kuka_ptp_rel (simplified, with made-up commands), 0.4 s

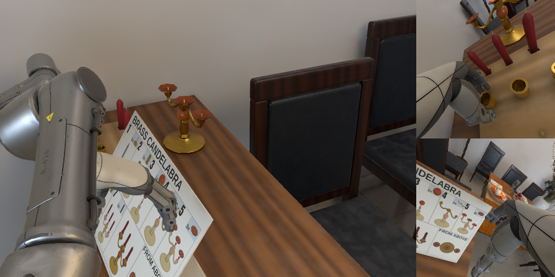R joints 68 57 -47 129 -122 98 -104, 511 -137 289, 1 0 -100, 100 0 1, 104, tips 9 -10 133, 25 112 135, 7 113 135, -11 113 131. L joints -9 34 19 115 27 -78 19, 453 592 57, -1 0 -100, -92 -40 1, 45, tips 14 -20 134, 26 -81 136, 7 -81 135, -11 -44 71. Torso joints 768. Base. Camera 481 -720 806, 22 82 -53, 97 -25 2

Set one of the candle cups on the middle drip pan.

L: GRIP(24.6)
L: SET_thumb({thumb_x 2.4, thumb_y -11.3, thumb_z 0.1})
L: SET_index({index_x 0.0, index_y 12.6, index_z 0.0})
L: SET_middle({middle_x 0.0, middle_y 12.5, middle_z 0.0})
